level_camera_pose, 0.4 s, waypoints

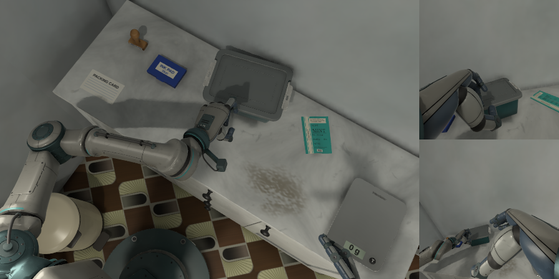R 161 603 -47, -59 54 59, 64 -13 76, 93, tips 15 -10 122, 21 103 119, 4 105 123, -13 105 119, -28 101 98. L 67 829 292, 53 82 21, -20 36 -91, 17, tips 17 -22 104, 17 -73 105, 6 -36 87, -9 -31 78, -18 -32 70. Camera 1010, 0 96 28, 100 0 0
R540651238441554559564487576093t500500500i500500500m500500500r500500500l500500500 L517707323553582521480536409017t500500500i500500500m500500500r500500500l500500500

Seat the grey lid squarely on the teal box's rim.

done
